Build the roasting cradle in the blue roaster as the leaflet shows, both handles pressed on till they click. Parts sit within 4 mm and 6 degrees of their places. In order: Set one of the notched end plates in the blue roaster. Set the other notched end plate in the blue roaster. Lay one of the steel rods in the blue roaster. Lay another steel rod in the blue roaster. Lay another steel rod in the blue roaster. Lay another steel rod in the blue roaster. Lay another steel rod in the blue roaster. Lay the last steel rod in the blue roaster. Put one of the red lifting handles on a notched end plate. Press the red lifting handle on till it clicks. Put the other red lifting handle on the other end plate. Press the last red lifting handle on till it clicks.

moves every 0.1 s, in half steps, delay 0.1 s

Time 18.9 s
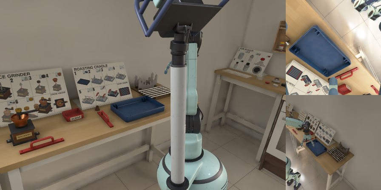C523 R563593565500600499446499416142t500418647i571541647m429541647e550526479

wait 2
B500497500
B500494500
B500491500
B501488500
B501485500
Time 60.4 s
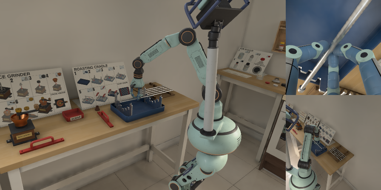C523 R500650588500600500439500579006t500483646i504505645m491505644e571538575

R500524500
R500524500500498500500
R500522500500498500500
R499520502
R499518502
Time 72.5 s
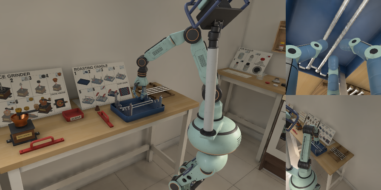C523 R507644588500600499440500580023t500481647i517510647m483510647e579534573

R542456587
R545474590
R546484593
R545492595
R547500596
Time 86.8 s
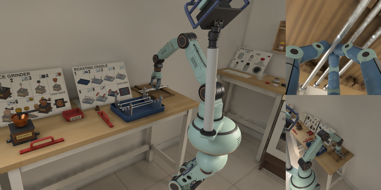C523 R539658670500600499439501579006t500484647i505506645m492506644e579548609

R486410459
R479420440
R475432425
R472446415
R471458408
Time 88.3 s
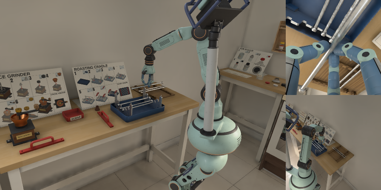C523 R517631602501600500439500579006t500484647i505506645m492506644e589530574

R469538407
R473544418
R480546438
R487542461
R494526484
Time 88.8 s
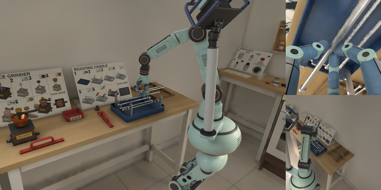C523 R510642579501600500439500579006t500484647i505506645m492506644e582532570

hold
Ri495494496m504497498
hold
R500502500
R499514502
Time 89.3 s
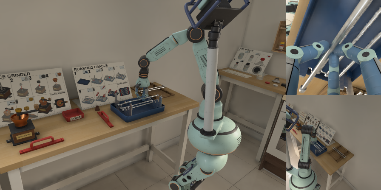C523 R509645577501600500439501579006t500484647i505505645m492506644e580532570

R499524502501498498500
R499528502
R500528500
R501526498
R501524498
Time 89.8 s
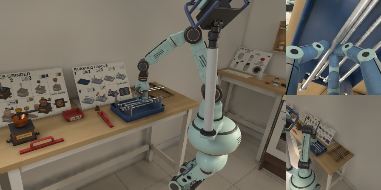C523 R509651577502600500439501579006t500484647i505505645m492506644e576534571

R501520498
R501516498t500509496
R500514500
R500514500
R500512500
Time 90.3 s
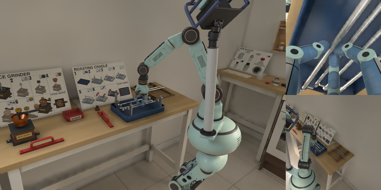C523 R509656577502600500439501579006t500484647i505506645m492506644e573536571

R500510500
hold
R500502500
hold
hold
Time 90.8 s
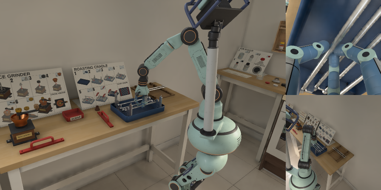C523 R509658577502600500439501579006t500484647i505505645m492506644e572537571

Rt500507497i497496498m503498499
Rt500502499i499498499m501499499
Rt500499500i501500500m499500500
Rt500497500i503501500m497501500
Rt500496500i504502500m497502500
hold
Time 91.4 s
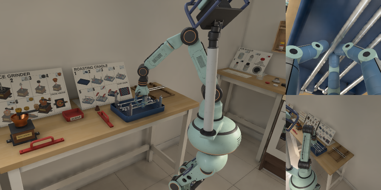C523 R509659577502600500439501579009t500482647i506506645m491507644e572537571

Rt500499500i503502500m498501500
Rt500501500i506502501m497501501
R500496500m496501502
R500478500i505501502m496501502
R501458503m497501501
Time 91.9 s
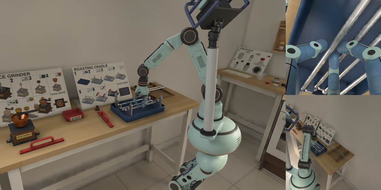C523 R509658577502600500439501579017t500481647i513509645m487508645e572536571

R506440516i502500501m498501501
R509430533
R516430558i501500500
R520442577m499500500
R523456589
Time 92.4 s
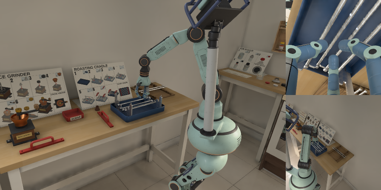C523 R511642584501600500438501579021t500481647i516509647m484510647e582532571

R525464597
R526474597
R527482600
R525490601
R525494601
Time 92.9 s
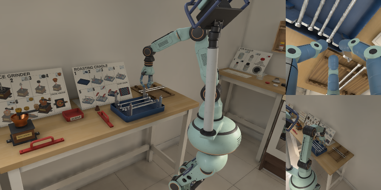C523 R518633611501600499439501579022t500481647i516509647m484510647e587531577

R527500602
R528504603
R527510602502502501500
R527514602
R527520602
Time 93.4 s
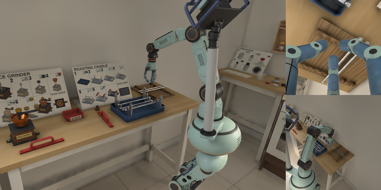C523 R525633638501600499439501579022t500481647i516509647m483510647e584534587

R526526599
R525534595
R525544590
R521556580
R517566569
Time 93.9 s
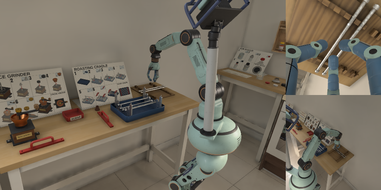C523 R532641665501600499439501579022t500481647i516509647m483510647e580543603

R511564544
R505554522
R501530507
R500510500
hold
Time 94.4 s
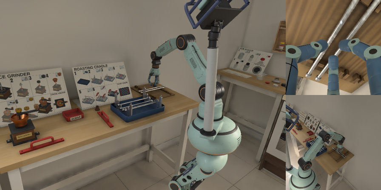C523 R535656676501600499439501579022t500481647i516509647m483510647e577552613

R500500500
R500504500
R500522500
R498540499
R498546499
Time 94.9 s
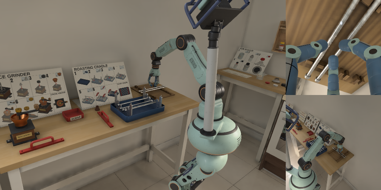C523 R535658676501600500439501579022t500481647i516509647m483510647e576552613

R500540500
R500522500
hold
hold
R500500500t500506500i495497500m504498500
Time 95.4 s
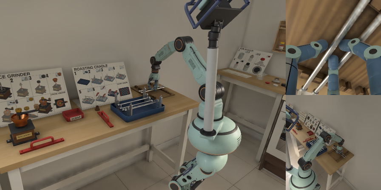C523 R535666676501600499439501579022t500481647i516509647m483510647e575556615

hold
Rt500506500m504498500
Rt500500499m505497500
Ri500499499
Rm505496499
